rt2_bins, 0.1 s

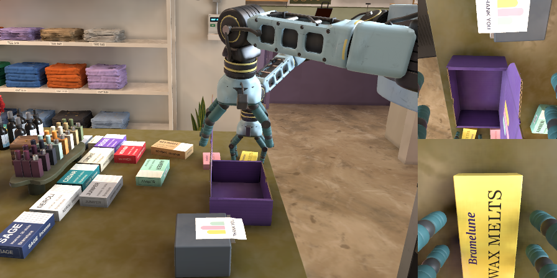R 403 -333 23, 0 0 -100, -95 32 0, 75, tips 19 -45 131, 19 46 131, -19 46 131, -19 -46 131. L 536 101 257, -2 -17 -99, 99 -13 0, 112, tips 19 66 131, 19 -66 131, -19 -66 131, -19 66 131. Base. Camera 679 800 512, -12 -93 -35, -99 12 2

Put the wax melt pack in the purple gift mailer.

0 128 128 128 128 128 128 96 128 125 128 128 132 128 128 132 128 128 124 128 128 128 128 128 128 128 0 128 128 128 128 128 128 128 128 128 128 128 128 128 128 128
